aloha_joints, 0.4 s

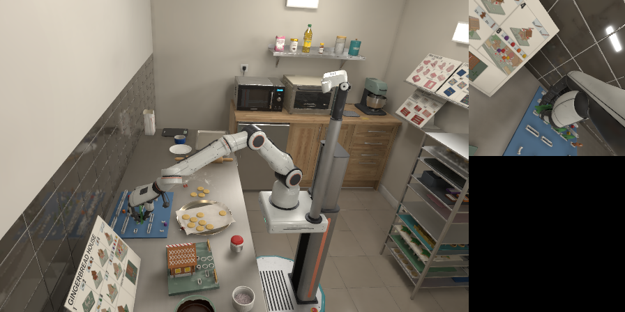R joints -21 38 75 -52 45 31, 805 194 146, 5 -24 -97, 100 1 5, 1, tips 22 56 177, 34 79 178, 8 78 178, -14 58 81, -31 58 74. Torso joints 581. Base. Camera 558 1387 1100, -12 -88 -46, -99 11 6
[-0.370, 0.662, 1.317, -0.910, 0.778, 0.539, 0.01, 0.022, 0.056, 0.177, 0.034, 0.079, 0.178, 0.008, 0.078, 0.178, -0.014, 0.058, 0.081, -0.031, 0.058, 0.074, 0.581, 0.000, 0.000, 0.000]

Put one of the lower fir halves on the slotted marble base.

[-0.512, 0.578, 1.384, -0.969, 0.887, 0.605, 0.00, 0.023, 0.065, 0.174, 0.033, 0.074, 0.177, 0.008, 0.074, 0.176, -0.014, 0.061, 0.079, -0.030, 0.059, 0.072, 0.581, 0.000, 0.000, 0.000]
